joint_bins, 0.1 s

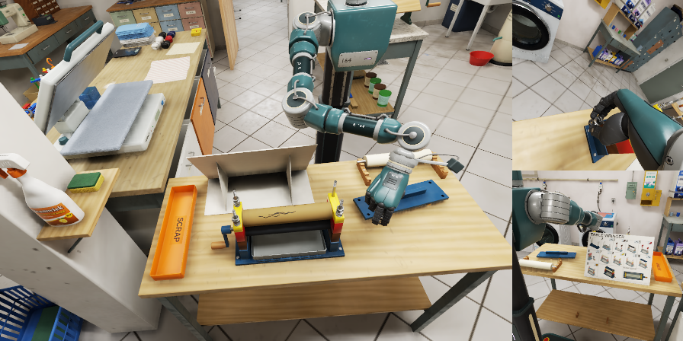R joints 69 11 -73 72 25 -97 89, 673 -12 1010, 4 -4 -100, 79 -60 6, 9, tips 15 35 124, 24 59 125, 6 60 125, -10 43 56, -22 42 51. Torso joints 795. Base. Camera 1090 -277 1630, -70 -10 -71, -4 99 -10

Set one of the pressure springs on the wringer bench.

123 121 124 112 125 139 133 0 128 128 128 128 128 128 128 128 128 128 128 128 128 128 128 128 128 128 128
